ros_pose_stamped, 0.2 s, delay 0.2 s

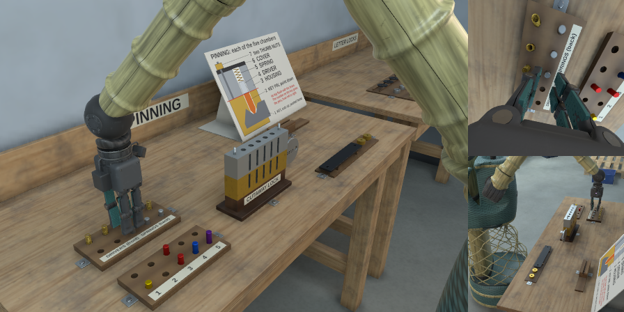R 761 -180 56, -1 0 -100, -94 34 1, 27. Camera 303 390 564, 31 -83 -46, -94 -35 -1
pose: {position: {x: 0.7615, y: -0.1801, z: 0.0557}, orientation: {x: 0.576, y: -0.818, z: -0.001, w: 0.004}}
gripper: {position: 0.0271}

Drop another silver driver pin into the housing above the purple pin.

pose: {position: {x: 0.7612, y: -0.1785, z: 0.0373}, orientation: {x: 0.576, y: -0.818, z: 0.000, w: 0.004}}
gripper: {position: 0.0241}
